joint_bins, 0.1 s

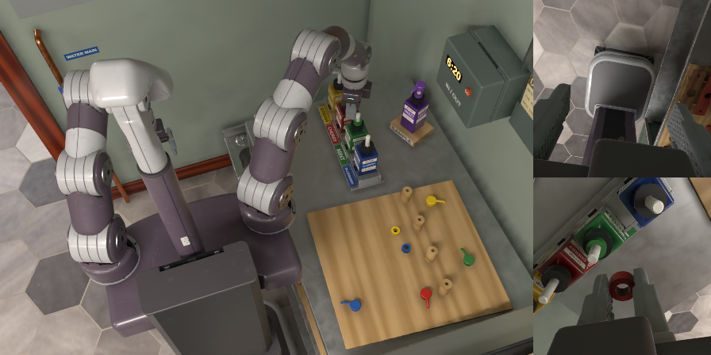R joints 49 30 24 85 0 41 73, 343 -518 246, -1 0 -100, -85 53 1, 23. L joints -22 29 19 104 0 28 22, 411 47 217, 0 0 -100, 0 -100 0, 94. Torso joints 824. Base. Camera -597 -76 1511, 54 -10 -84, -29 -95 -8

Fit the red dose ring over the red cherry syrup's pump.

127 130 127 126 128 129 129 56 128 128 128 128 128 128 128 255 128 128 128 128
